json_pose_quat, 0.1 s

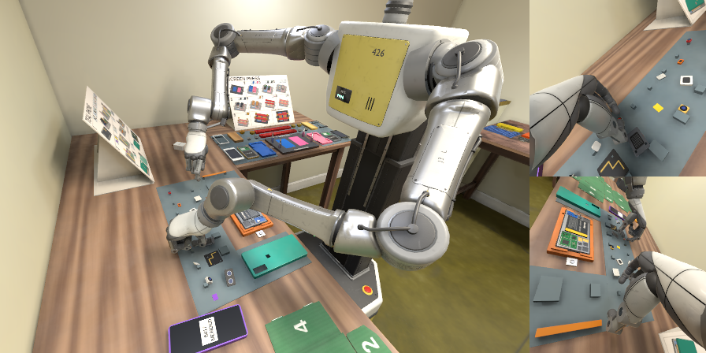R 546 -239 52, 0 0 -100, 50 86 0, 36, tips 13 15 127, 16 87 128, 7 47 80, -11 44 71. L 665 27 11, -4 -14 -99, -92 40 -1, 4, tips 17 -36 122, 19 -65 124, 7 -47 80, -11 -44 72. Base. Camera 744 495 528, -45 -71 -54, -86 50 7
{"right": {"position": [0.546, -0.239, 0.052], "rotation": [0.000, -0.260, -0.966, -0.001], "gripper": 0.036, "thumb": [0.013, 0.015, 0.127], "index": [0.016, 0.087, 0.128], "middle": [0.007, 0.047, 0.080], "ring": [-0.011, 0.044, 0.071]}, "left": {"position": [0.665, 0.027, 0.011], "rotation": [0.055, 0.546, -0.835, 0.045], "gripper": 0.004, "thumb": [0.017, -0.036, 0.122], "index": [0.019, -0.065, 0.124], "middle": [0.007, -0.047, 0.080], "ring": [-0.011, -0.044, 0.072]}, "base": [0.000, 0.000, 0.000]}

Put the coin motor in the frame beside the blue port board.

{"right": {"gripper": 0.037, "thumb": [0.013, 0.014, 0.127]}, "left": {"position": [0.664, 0.026, 0.005]}}
